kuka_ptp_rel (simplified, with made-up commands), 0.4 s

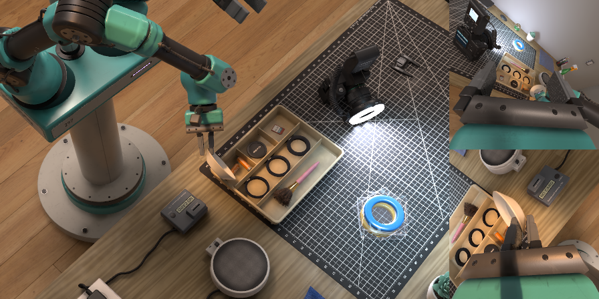R joints -31 43 103 99 -61 -51, 580 -22 120, 58 -45 -68, -67 -74 -8, 13. L joints -21 -8 134 57 -35 142, 462 247 347, 96 6 -28, 18 -88 44, 94. Camera 1190 -674 1590, -34 40 -85, 72 69 4

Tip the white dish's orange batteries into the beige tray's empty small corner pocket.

R: PTP_REL {A1 -2.17, A2 3.54, A3 -3.91, A4 0.60, A5 -9.01, A6 -6.33}
R: GRIP(9.3)
